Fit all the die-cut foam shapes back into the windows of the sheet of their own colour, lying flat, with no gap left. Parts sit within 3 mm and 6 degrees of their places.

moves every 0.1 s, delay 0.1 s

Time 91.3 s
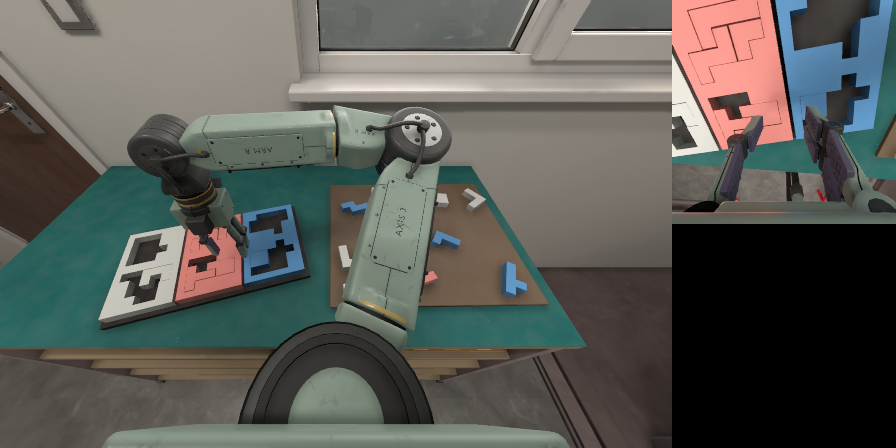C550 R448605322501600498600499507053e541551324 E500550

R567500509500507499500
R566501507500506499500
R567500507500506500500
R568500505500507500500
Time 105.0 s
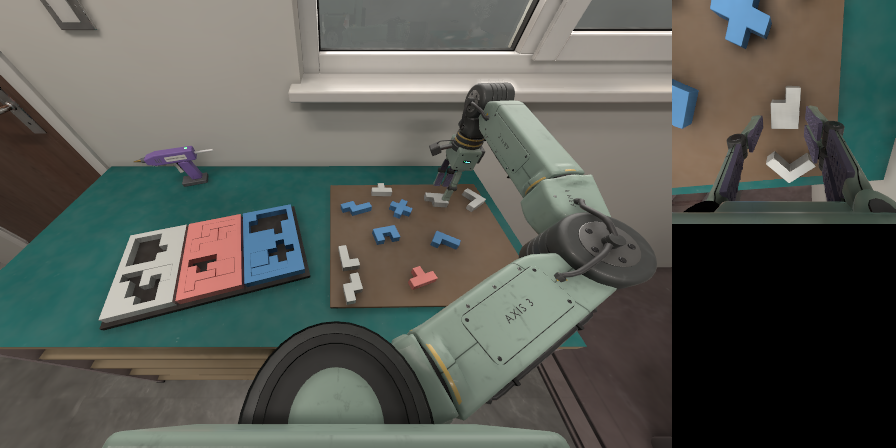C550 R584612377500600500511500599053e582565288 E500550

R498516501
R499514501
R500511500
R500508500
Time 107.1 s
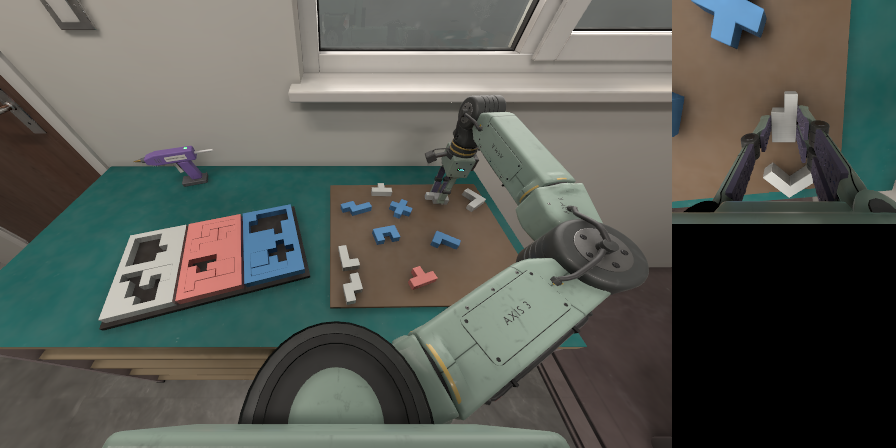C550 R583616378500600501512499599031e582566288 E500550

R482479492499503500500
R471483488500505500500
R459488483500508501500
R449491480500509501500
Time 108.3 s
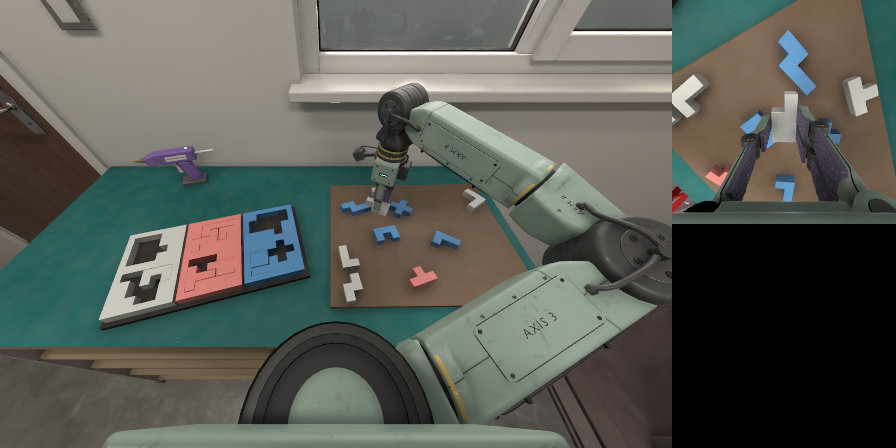C550 R526606355499600503547498588031e582558284 E500550

R439500475500511502500
R437500475500511503500
R436500475500511502500
R437500475500511502500
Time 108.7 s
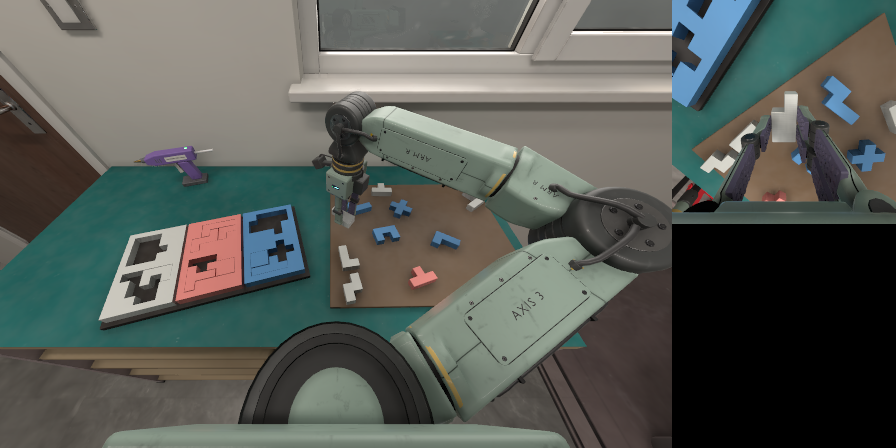C550 R501606344497600504560499580031e576552293 E500550

R439500476500511502500
R438500475500512502500e466485534
R437500475500512502500e461497541
R437500475501511502500e456498541
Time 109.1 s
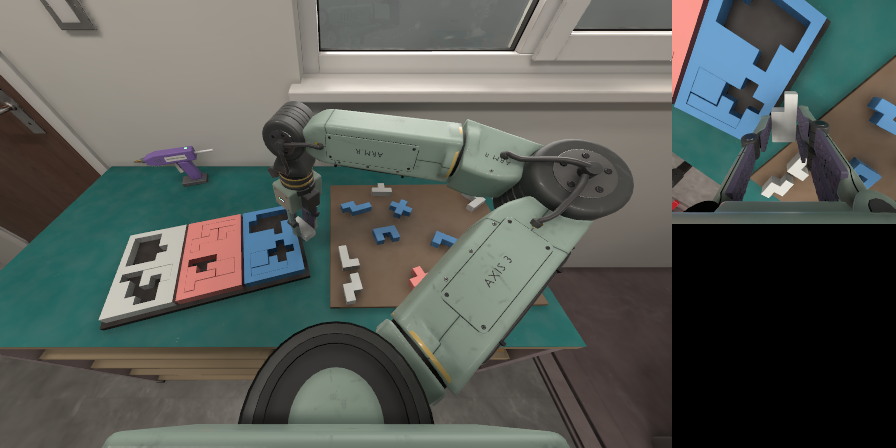C550 R479606336497600505571499571031e566546303 E500550

R439500476501511501500e451503542
R439500475501511501500e445500539
R437500474500511502500e439506538
R439500475501511501500e436504532
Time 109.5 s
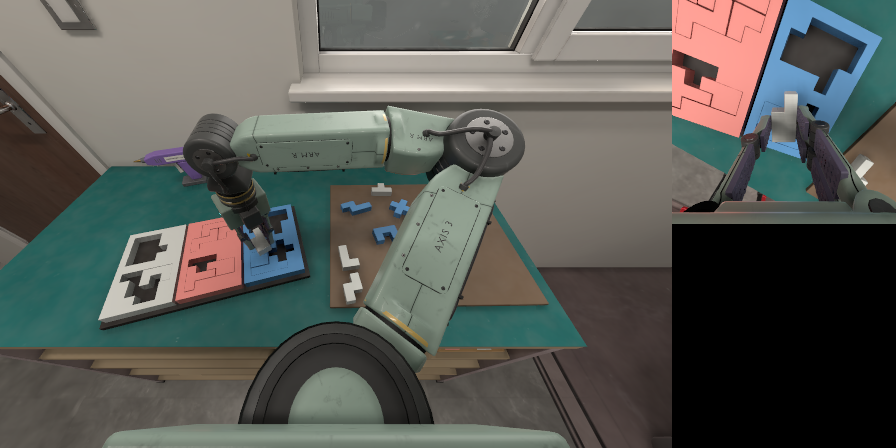C550 R451606324497600507582499557031e540546323 E500550

R438500475501511501500e432498525
R438500475501511501500e429503520
R439501476501511501500e430505514
R439503475501511501500e429501507
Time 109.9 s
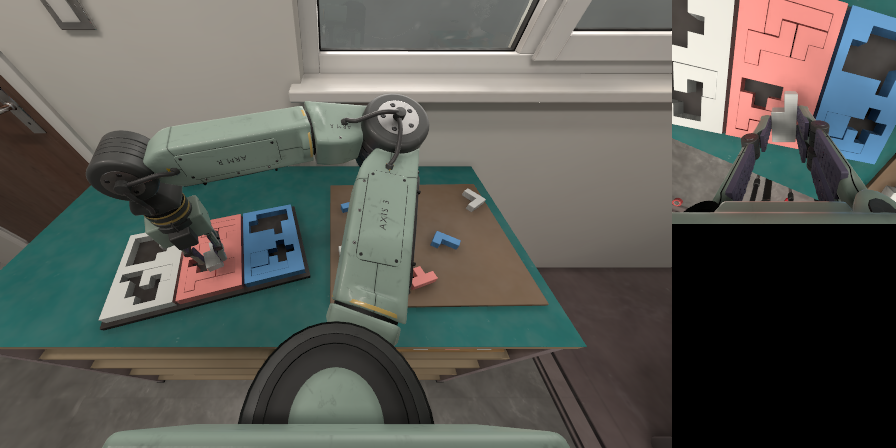C550 R425606314497600509590499544031e511547332 E500550

R444504477501511501500e436494499
R449505479501510501500e444496495
R460507485501507501500
R469507489501505501500
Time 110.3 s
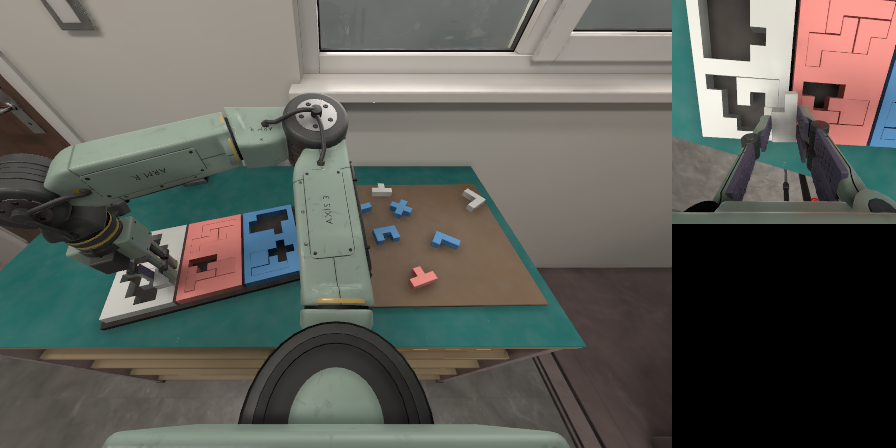C550 R403608305498599511595498530031e487546331 E500550

R480506493501504502500
R488504496
R495503498500501501500
hold
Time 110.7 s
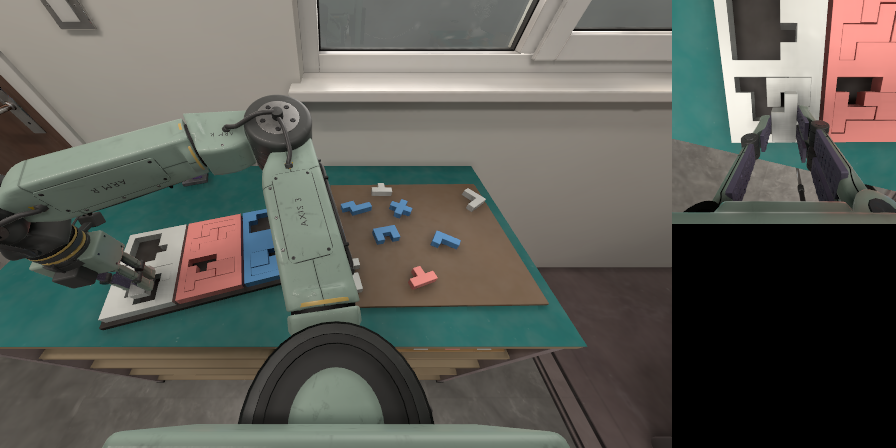C550 R395610302498599512597499526031e480546330 E500550

hold
hold
R501503499
R501506498501500501500
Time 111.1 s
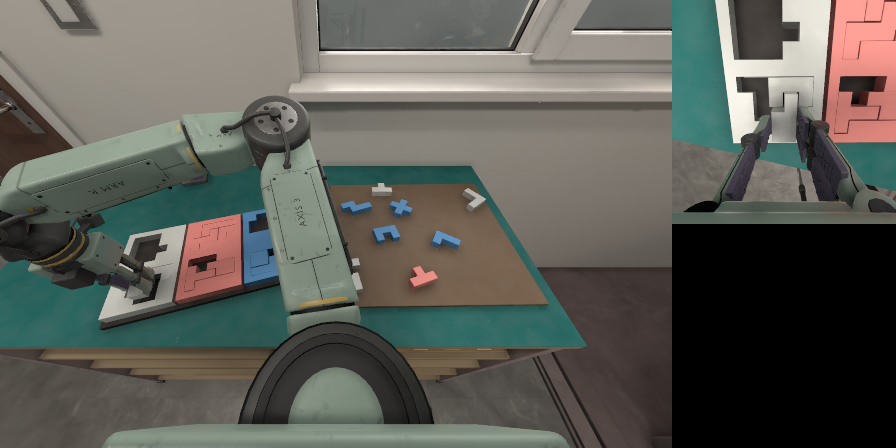C550 R395610302497599512597499526031e481546330 E500550

R501508498
R500507499
R500505499
R500502499499499499500
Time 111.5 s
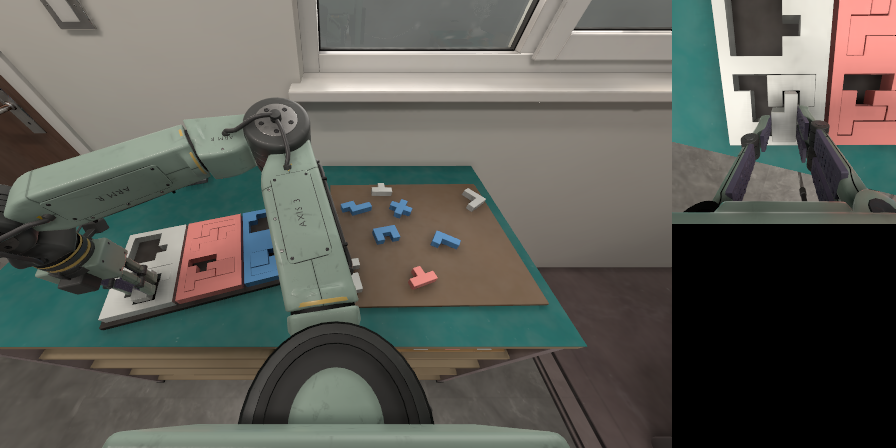C550 R396613301497599512597500526031e481547330 E500550

R500502500496499498500
R500504502492500498500
R500507503491500498500
R500508502493500498500
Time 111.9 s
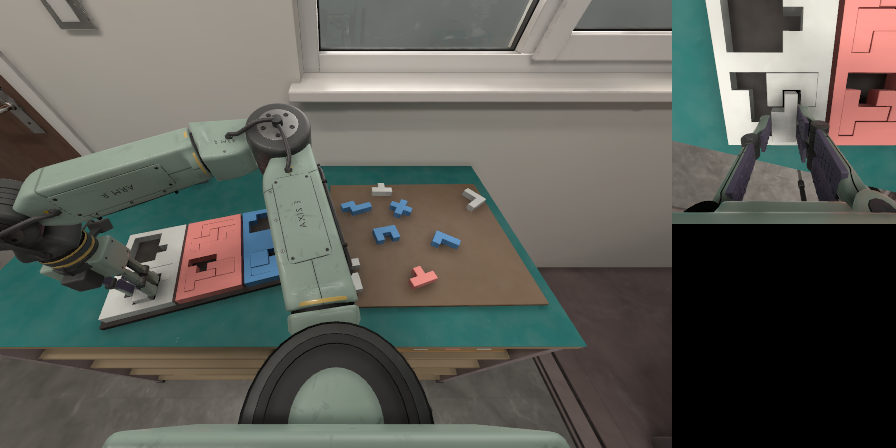C550 R396615302499600503596500526031e481551331 E500550

R500505501
hold
hold
R500500500500500500520
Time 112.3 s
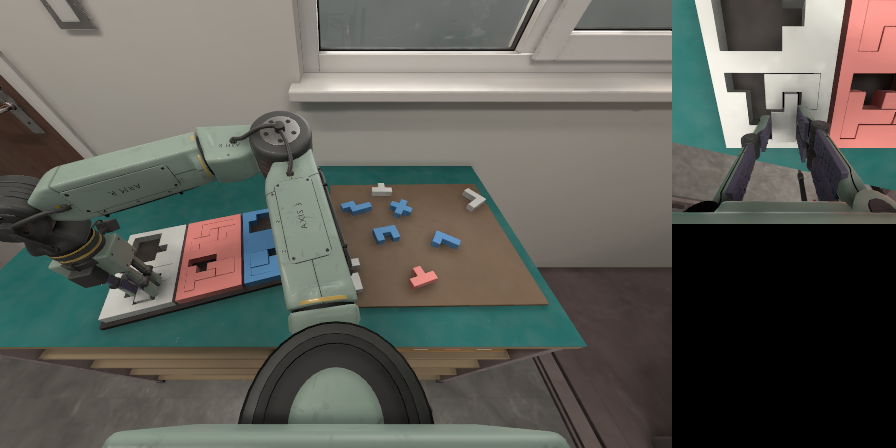C550 R396616302500600501596499526031e481552332 E500550

hold
hold
hold
hold
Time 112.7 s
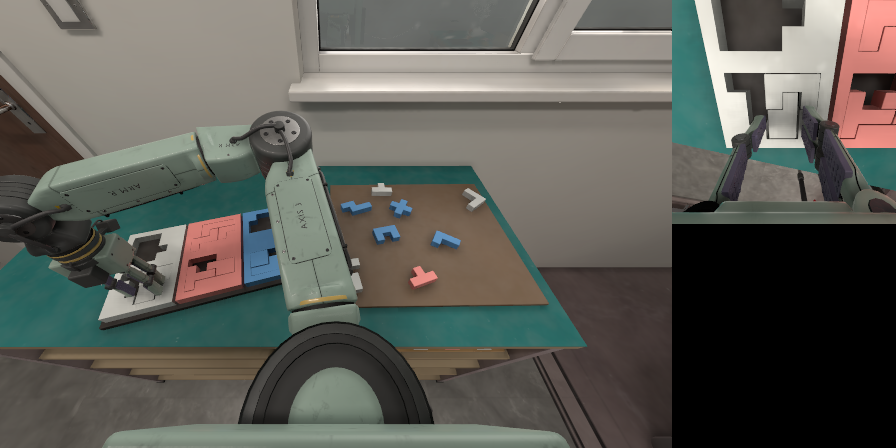C550 R396616302501600501596499526051e481552332 E500550

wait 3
R503494501500501500500
R507487503500502500500
R517482508500505500500
R527482513500508500500
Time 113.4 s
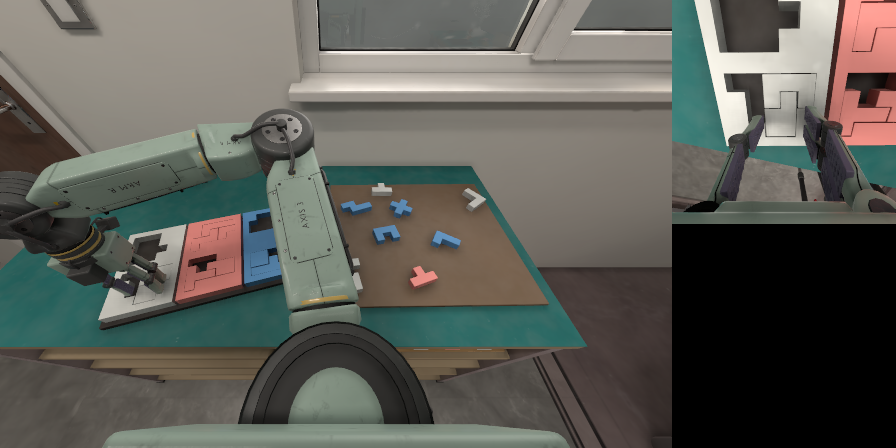C550 R398613303500600501597499525051e485550332 E500550

R540485519500512500500
R550487523500514500500
R557490526500516500500e564497500
R560493526500517500500
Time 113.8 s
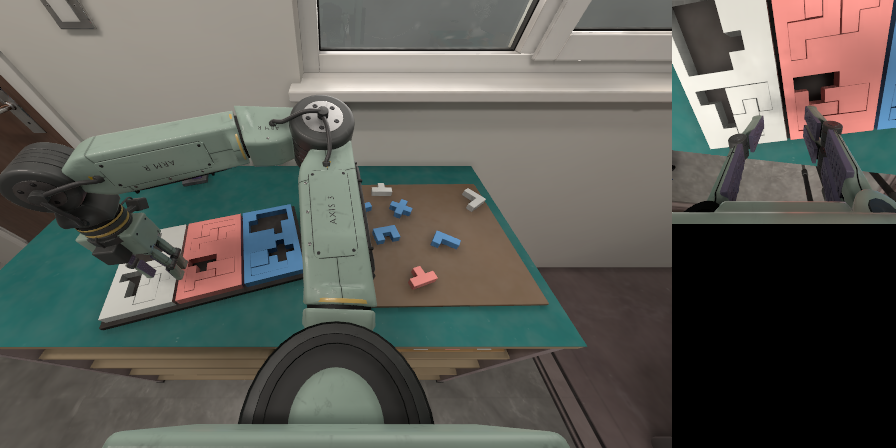C550 R412607310500600501599500510051e500547332 E500550

R562497526499518499500
R564499525499518499500
R565500522500518499500
R565500519500518500500
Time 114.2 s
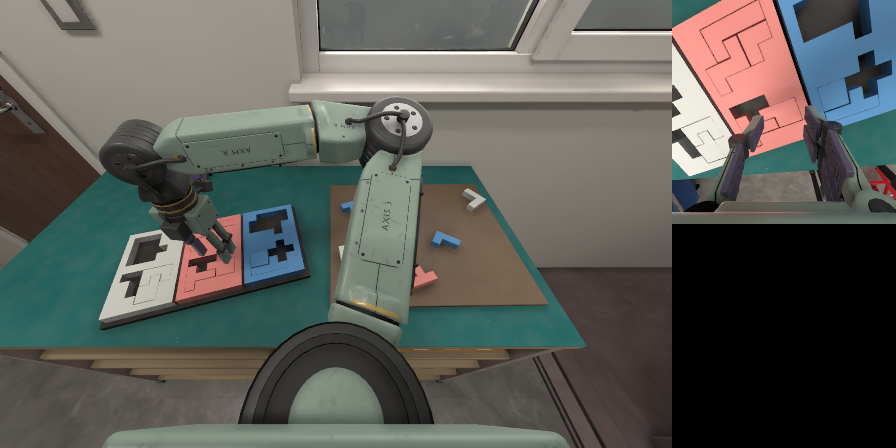C550 R440606321500600500598501483051e535547326 E500550

R566500516500518499500e563507469
R567500514500518499500
R567500510500518499500
R567500507500518500500
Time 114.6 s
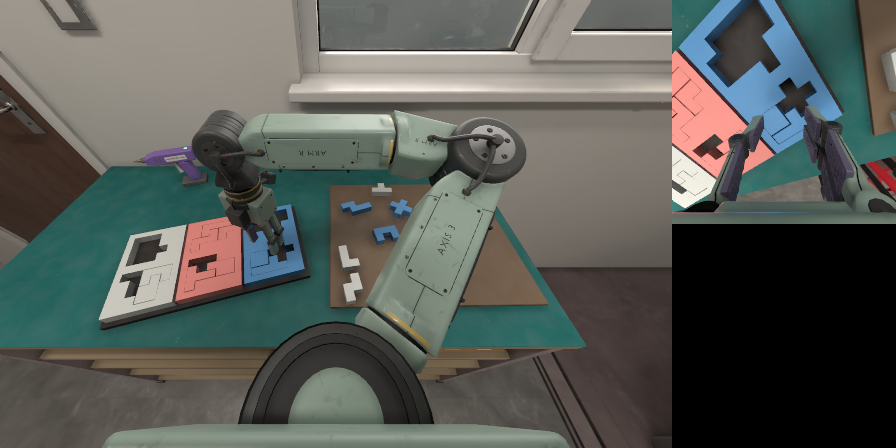C550 R464606327500600501592501461051e554549316 E500550

R568501503499518500500
R567501500499517499500e546511444
R567500497500517499500e539512441
R567500493500518499500e535513437
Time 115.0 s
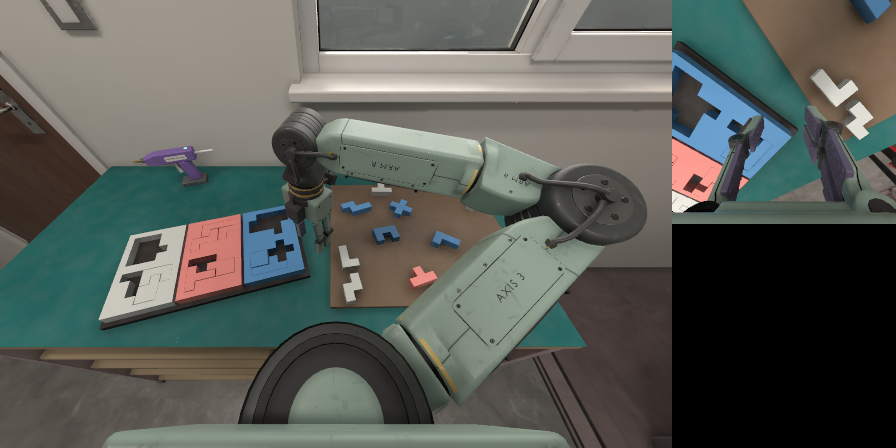C550 R495606328499600500578501437051e580554287 E500550

R567500489500518499500e529512434
R565501486500518499500e522512433
R566502483500518499500e517514431
R563503481499517499500e511510432
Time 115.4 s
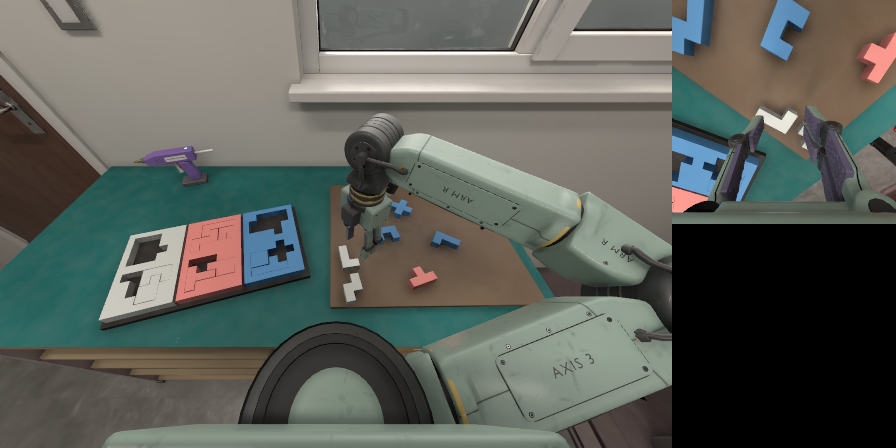C550 R519606324499600501561501421051e589559266 E500550

R559506480499516499500e502496433
R554508480499515499500e497494440
R542508484500512499500e496501456
R532509488500509500500
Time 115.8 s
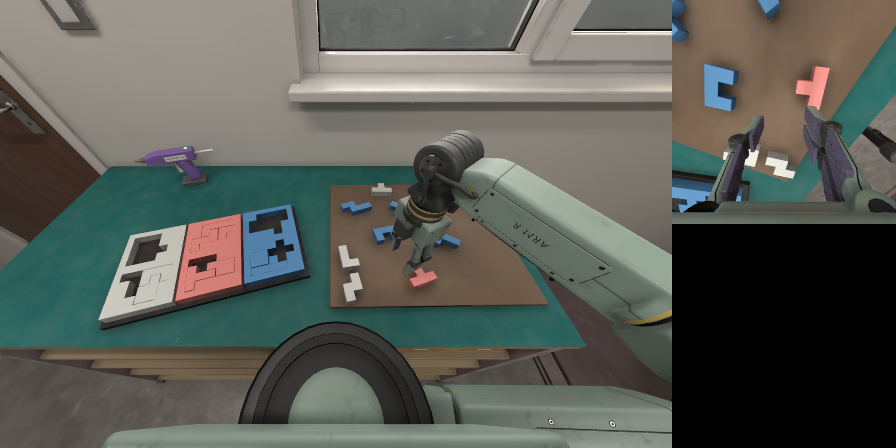C550 R545608315500600500540501408051e590561235 E500550

R521509492500506500500
R512506495
R506503498500502499500
R502501500
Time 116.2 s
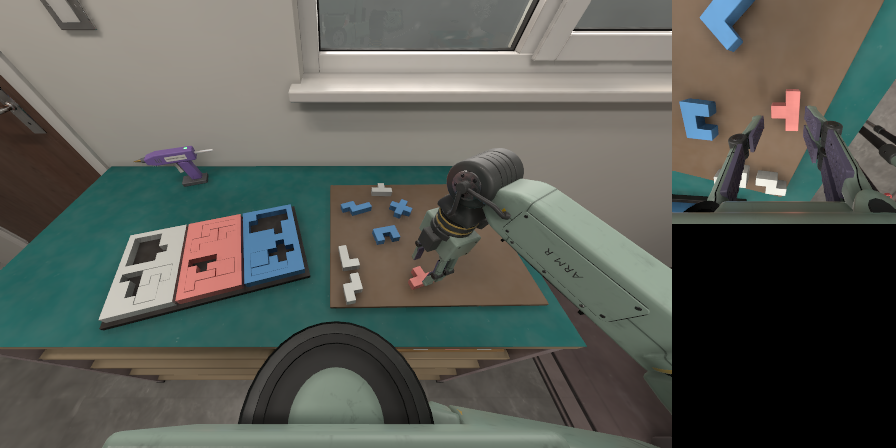C550 R553611311499600501533501406051e589563229 E500550

hold
hold
R500506501
R500513501499499500500
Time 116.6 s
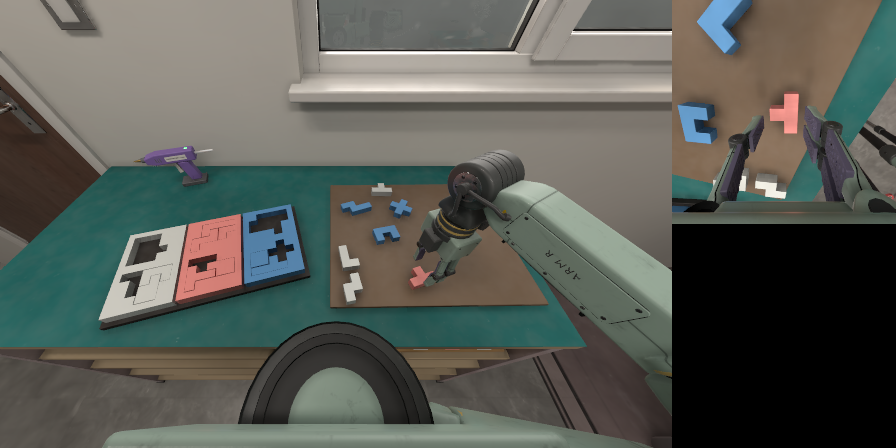C550 R554612311500600501532501405051e589563229 E500550

R499517500
R499516500
R500513500
R500508500
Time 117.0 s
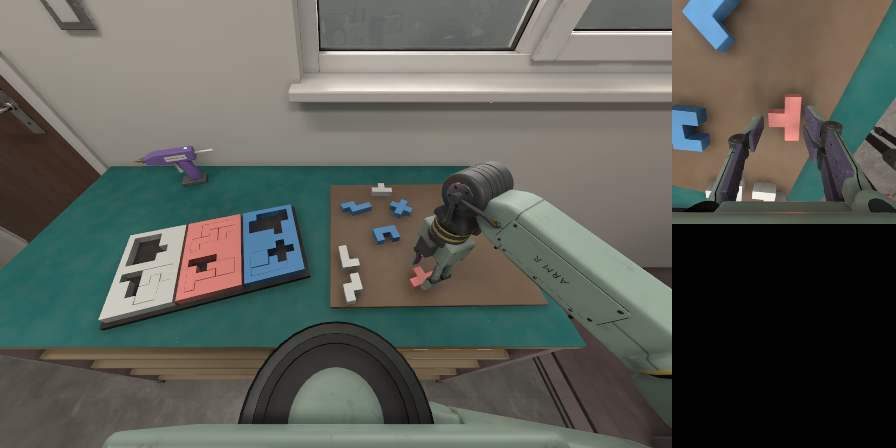C550 R553618312500600500533500406051e590565229 E500550

R500504500
hold
hold
R500500500500500500480
hold
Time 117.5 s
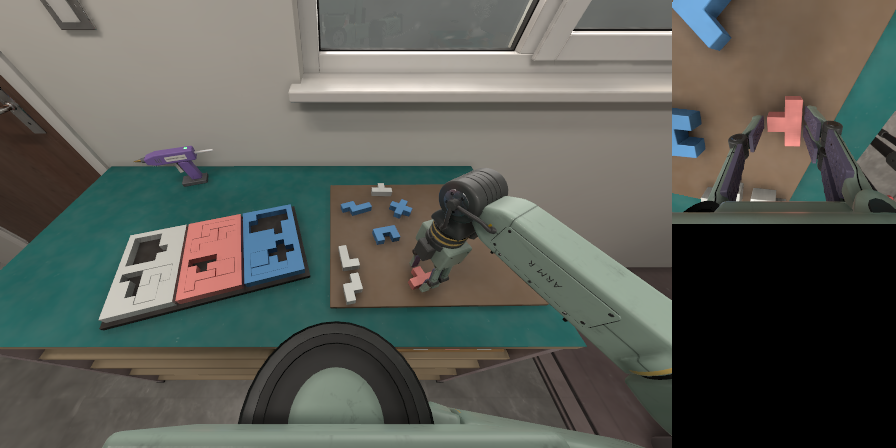C550 R553620312500600500533500406051e590567229 E500550

hold
hold
hold
R500500500
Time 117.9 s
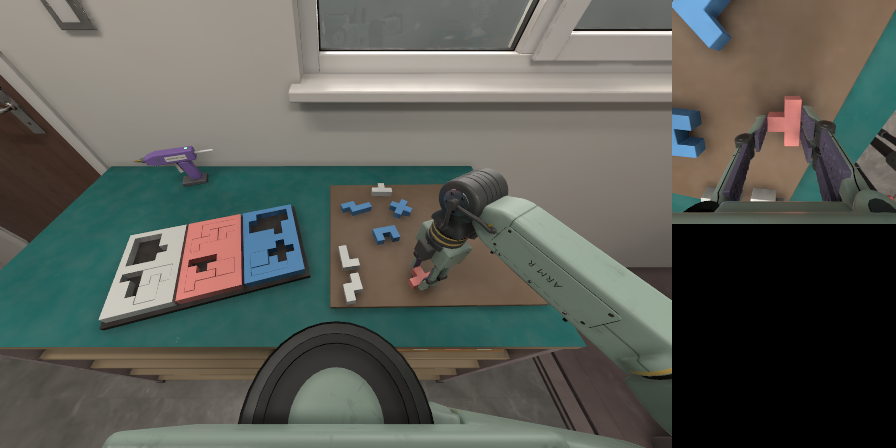C550 R553620312500600500533500406039e590567229 E500550

hold
hold
hold
R500500500500500500497
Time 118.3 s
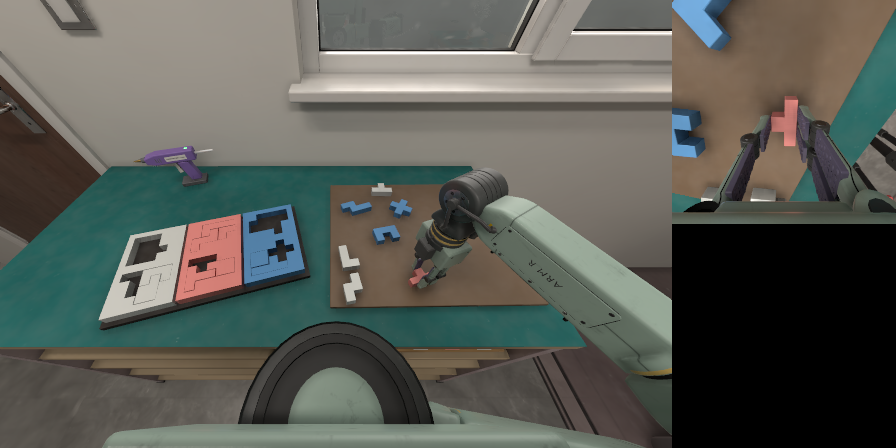C550 R554620312500600500533500406032e590566229 E500550

R500500500500500500496
R500500500500500500509
hold
hold
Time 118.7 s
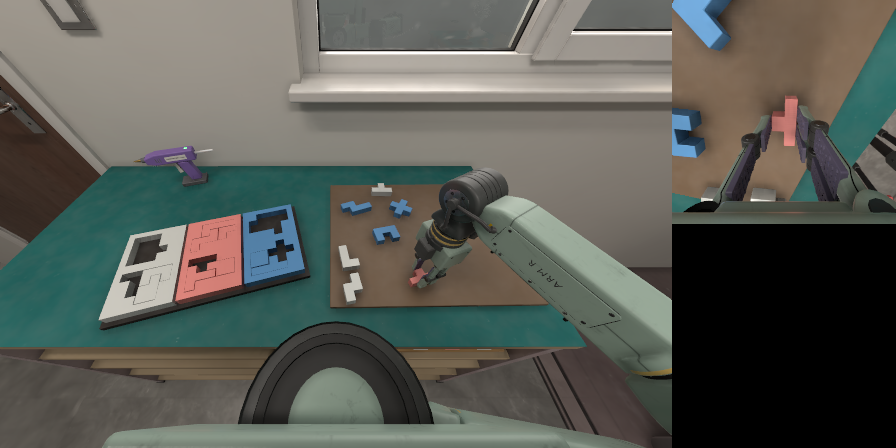C550 R554620312500600500533500406030e590566229 E500550

hold
hold
hold
R500492500
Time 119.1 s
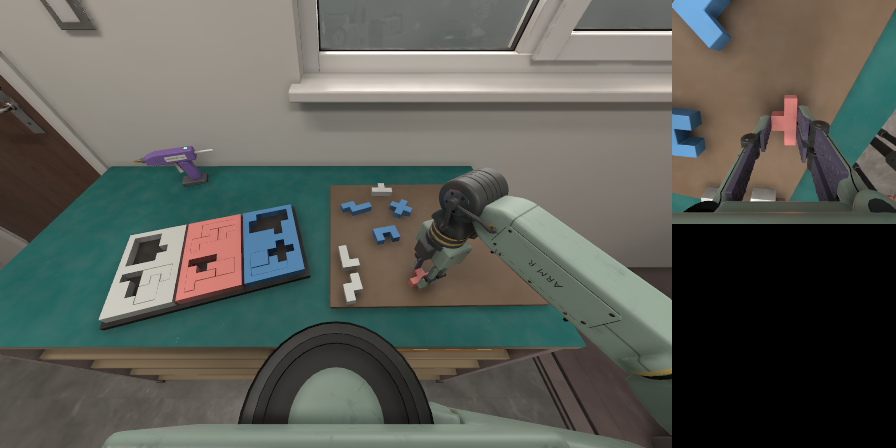C550 R554620312500600500533500406031e590566229 E500550

R499484500
R497478501500498499500
R493477503500495499500
R485480506500489500500
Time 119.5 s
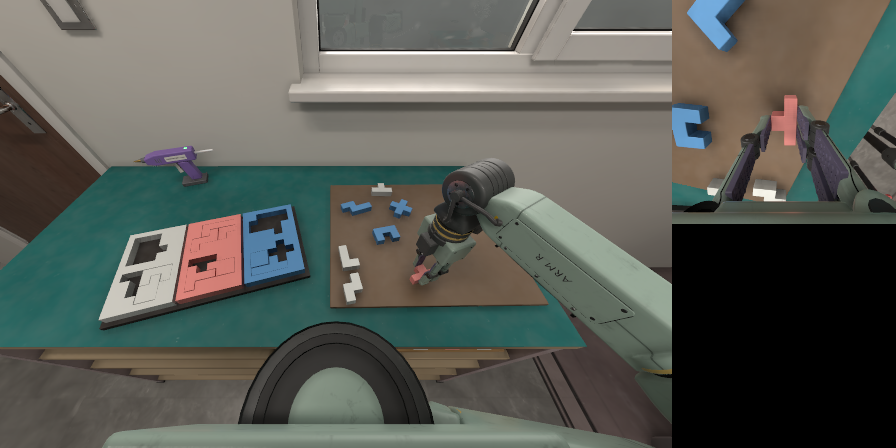C550 R553613312501600500535500406031e590562231 E500550

R475484510500483500500
R465488514501476499500
R457491518501470499500
R452496518501466499500
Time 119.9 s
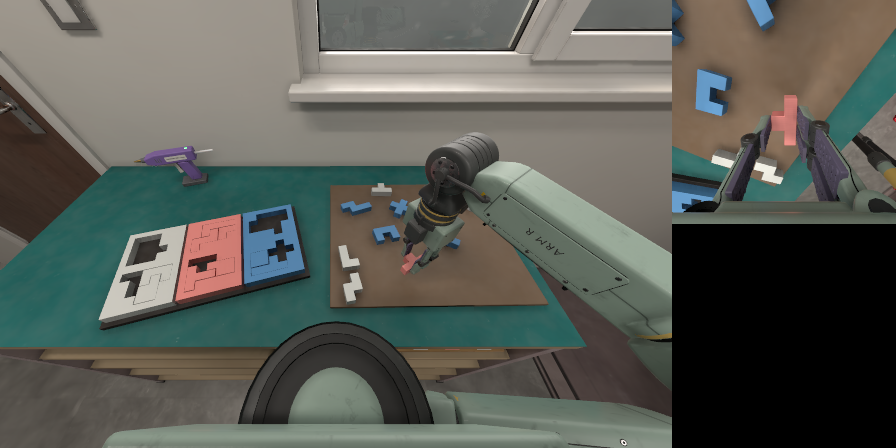C550 R544607316501600501554500416031e590559239 E500550

R449499518501464499500e497500558
R447500517501463499500e493502561
R447500516501464500500
R446500514501464500500
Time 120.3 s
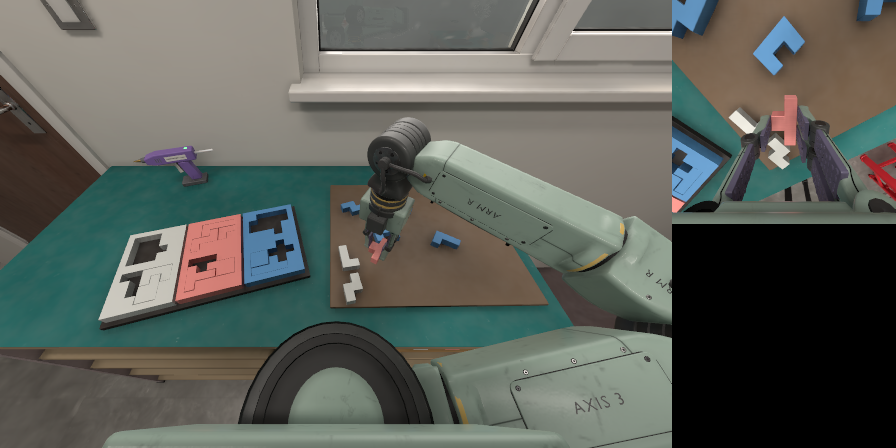C550 R521606324503600503590499457031e588558268 E500550

R445501512501464500500
R446501509502465501500
R444500507502463501500
R445500505502464501500
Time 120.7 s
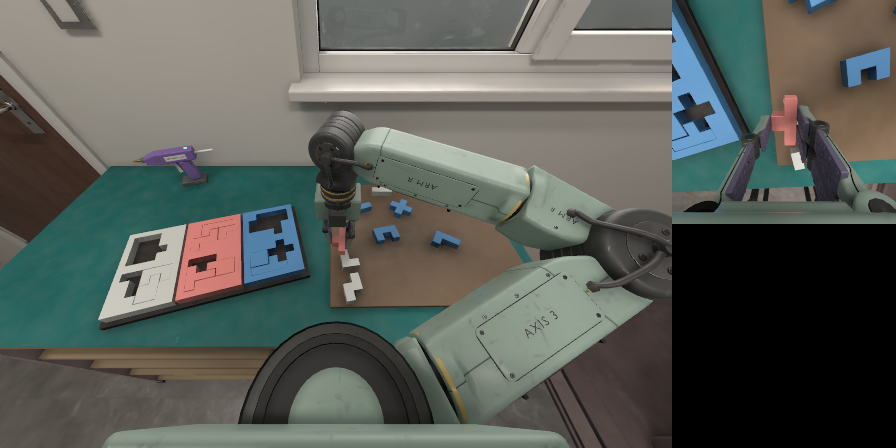C550 R498606328501600505600499508031e578557292 E500550

R446500503501465501500
R445501500501464501500e464506547
R445501498501464501500
R444501495501464502500
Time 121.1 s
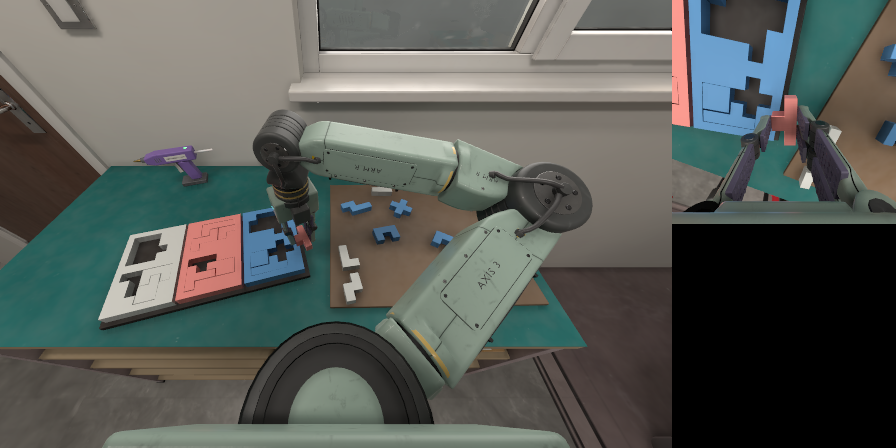C550 R476606329498600506583499555031e563558311 E500550

R444500494501464502500
R446500492501464502500
R446500491501464502500
R446501489501464502500
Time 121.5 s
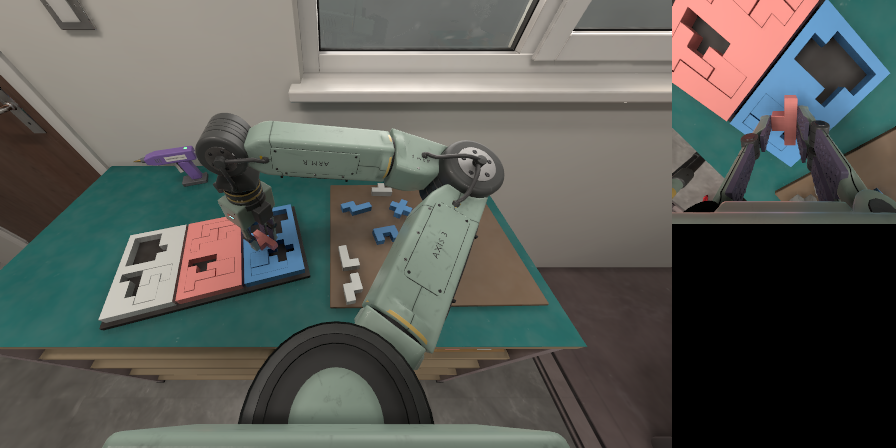C550 R453606327493600504545499590031e544559325 E500550

R447503488501465502500
R451504489500468502500e454510519
R456505489500471502500e457511515
R465506491500476502500e466510510
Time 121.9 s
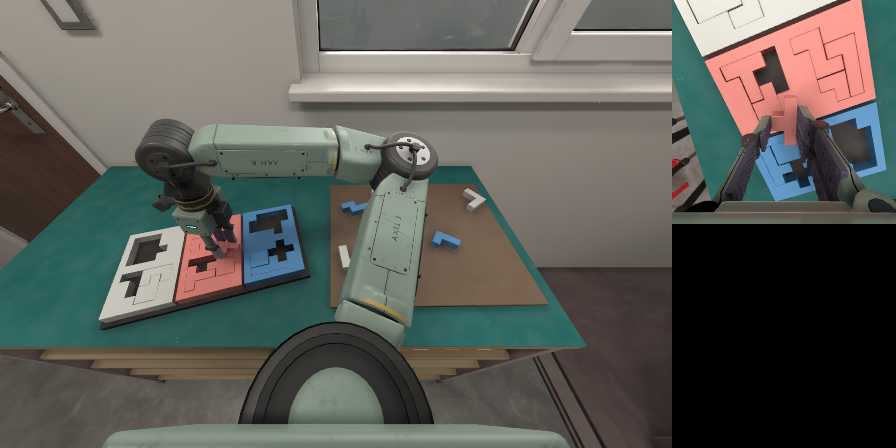C550 R432607322490600500498499600031e524563334 E500550

R473507494500481502500e475509507
R482506496500488501500e482506504
R489504497500493501500
R495502499
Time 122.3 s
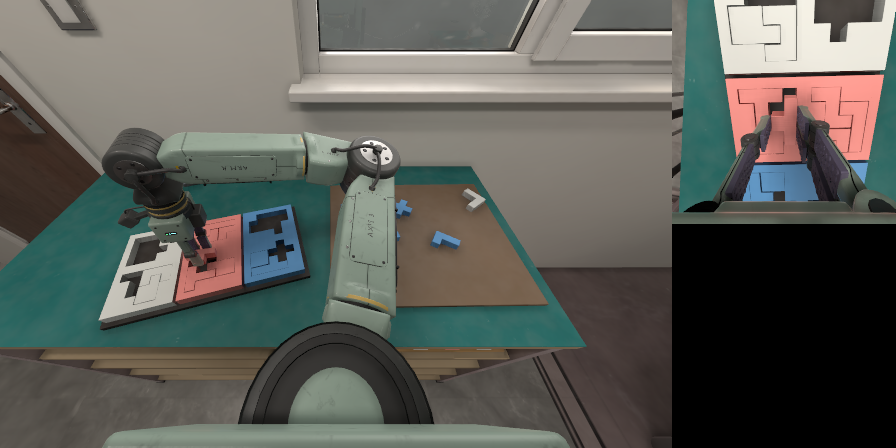C550 R422610320489599498475500597031e516565336 E500550

hold
hold
hold
R501503500
R501507501
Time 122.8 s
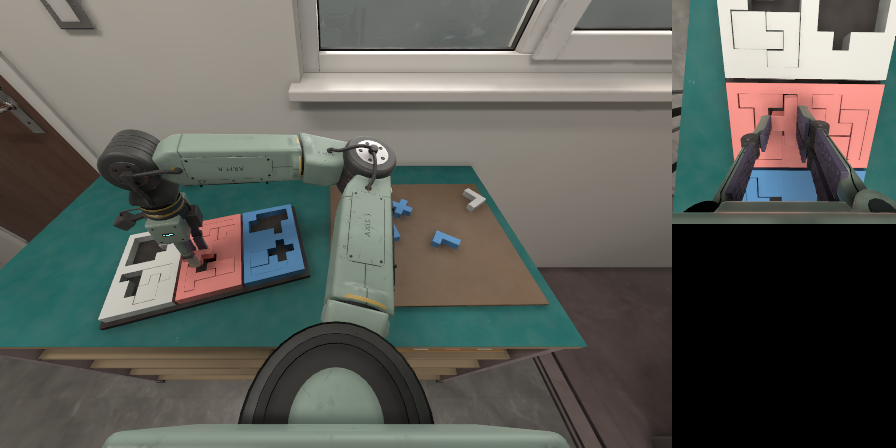C550 R421610319489599498473499596031e516565336 E500550

R501509501499501500500
R500509500
R501506500
hold
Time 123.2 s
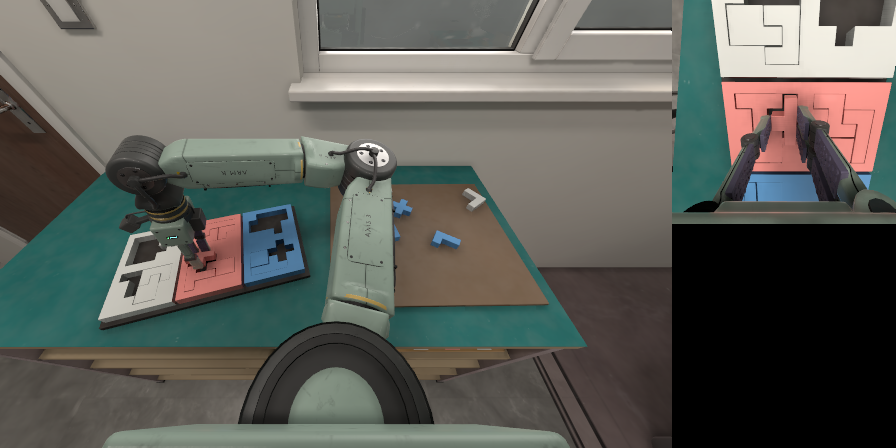C550 R421614320489599497474500596031e516567336 E500550

R500501500502500496500
R499504500503500491500
R499506499503500491500
R499507499502500493500
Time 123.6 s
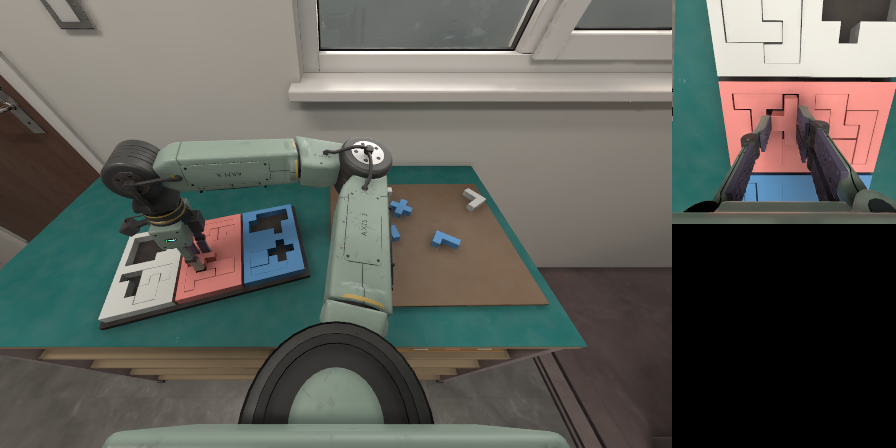C550 R421615320496600499474499596031e511564336 E500550

R499505500
hold
hold
hold
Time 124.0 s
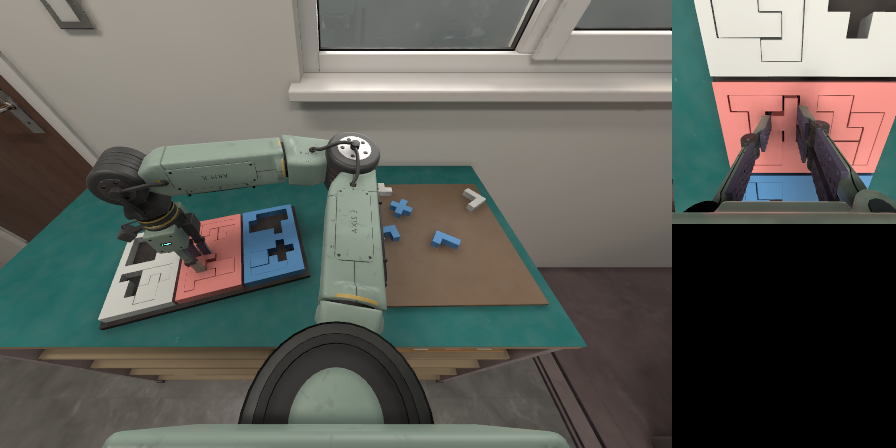C550 R420616319500600501474499596031e509563336 E500550

R500500500500500500519
hold
hold
hold
hold
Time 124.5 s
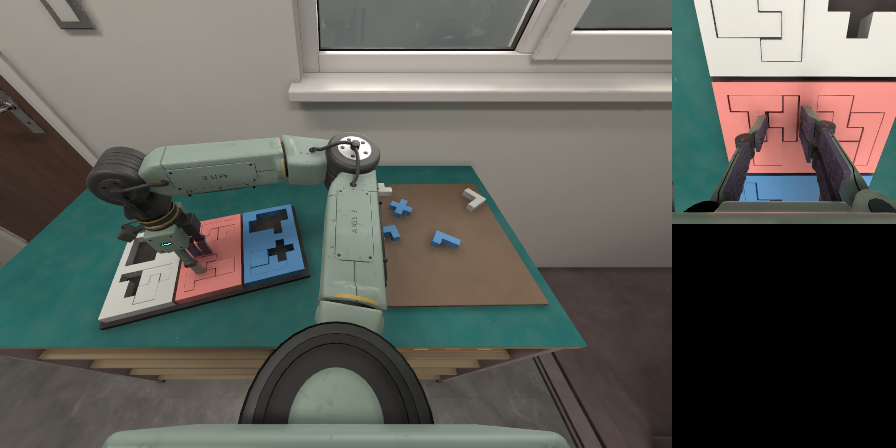C550 R420616319500600501474499596049e509563336 E500550

hold
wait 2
R503494501
R507487503500499500503
R516482508
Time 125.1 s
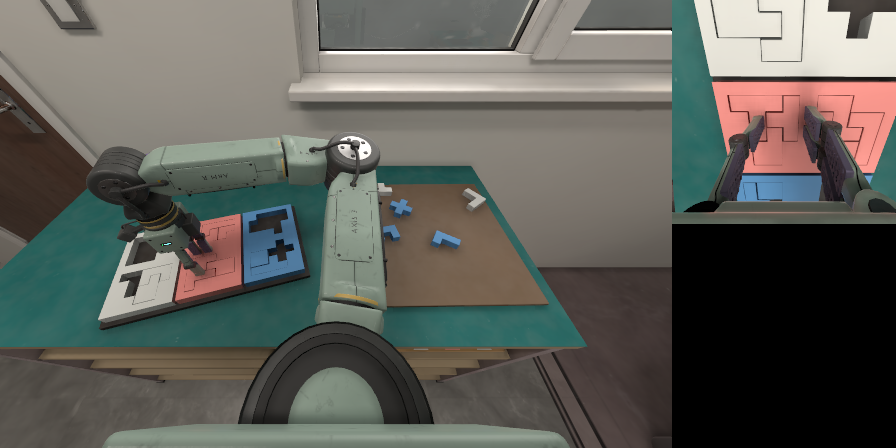C550 R421616319500600501474499596050e509563336 E500550

R526482514
R538484520
R548486526499499500500
R555490529e556490482
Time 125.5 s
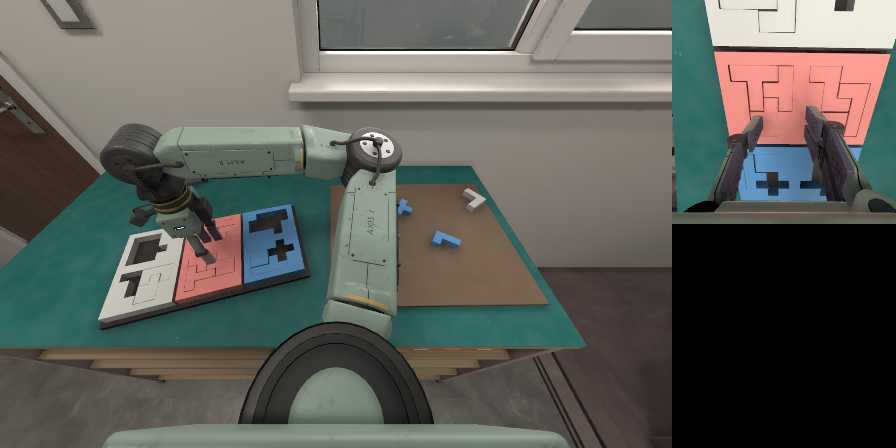C550 R430609325500600501473499596053e520561334 E500550

R557494530500498500500e556491478
R558497531
R558499530500498499500e547504476
R558500532e544492471
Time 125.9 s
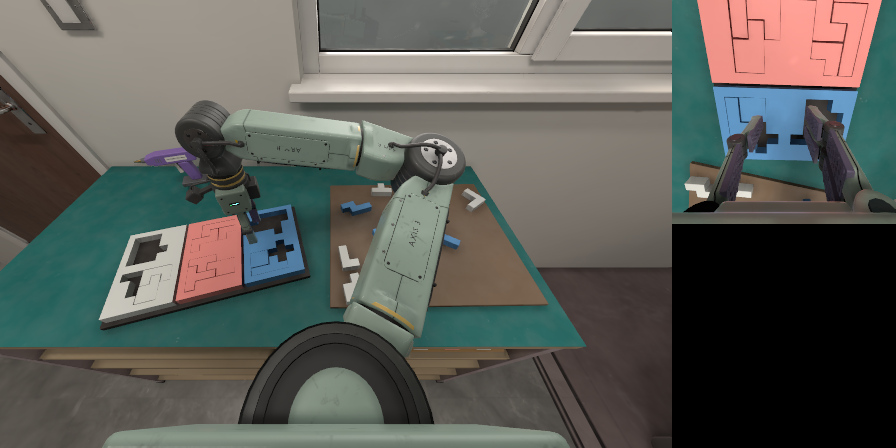C550 R453606337499600500471499596053e543560326 E500550

R557500531500499499500e540492470
R559500532500499500500
R558501530
R558502531500499499500
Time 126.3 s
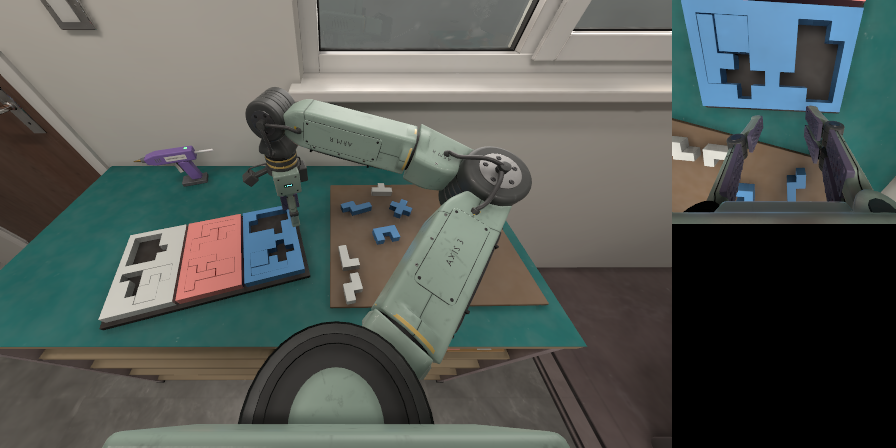C550 R477606349500600500469500595053e560559314 E500550

R558503531501498499500e523499476
R553506528e517490478
R549507526
R539509521500499499500
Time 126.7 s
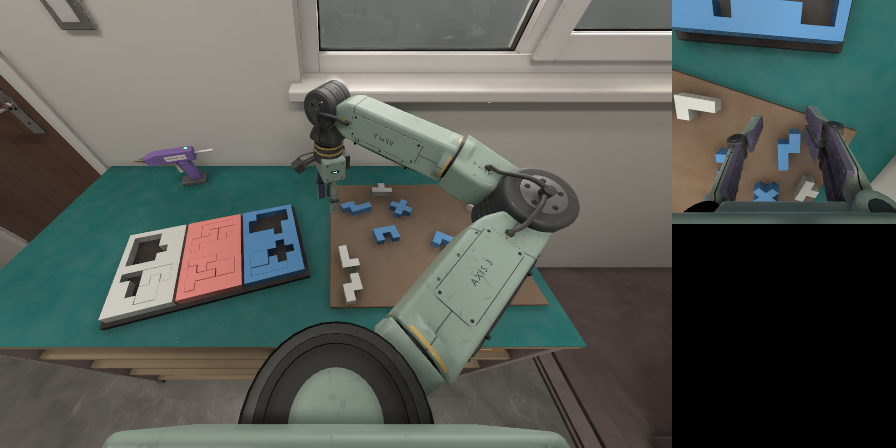C550 R503608363500600500467500594053e571559303 E500550

R528509515
R519508510
R511506506
R505504503
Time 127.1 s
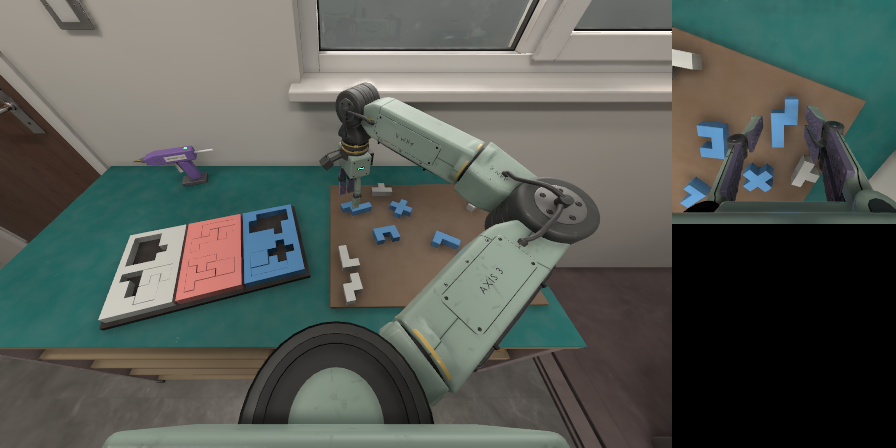C550 R514611368500600499466501594053e573561301 E500550

hold
hold
hold
R500506500
R500513500501500501500
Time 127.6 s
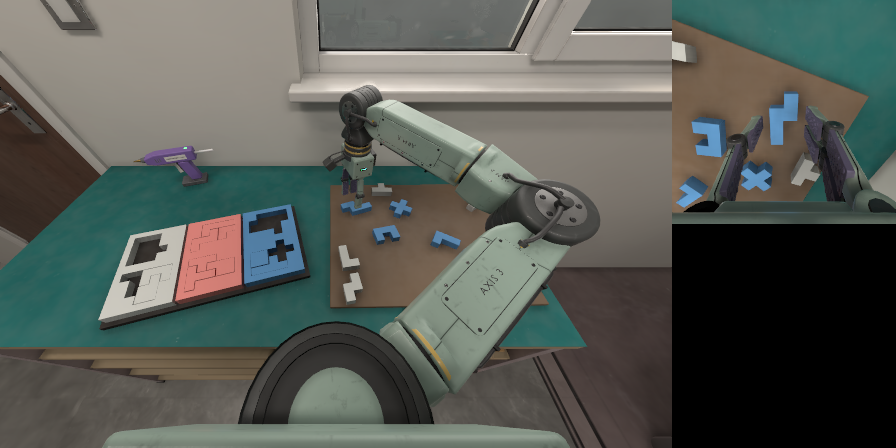C550 R515611369500600500466500594053e573562301 E500550

R500517499
R500516499
R500512500
R499508500
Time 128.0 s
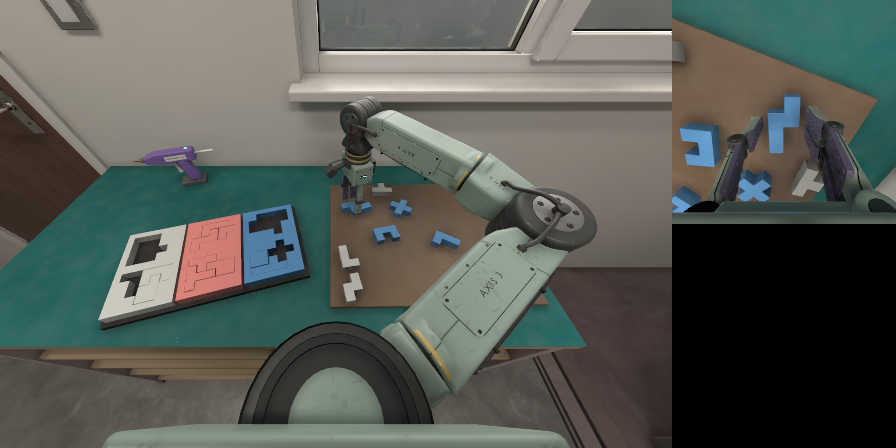C550 R515618369500600501466499594053e574565300 E500550

R500504500
hold
hold
R500500500500500500477
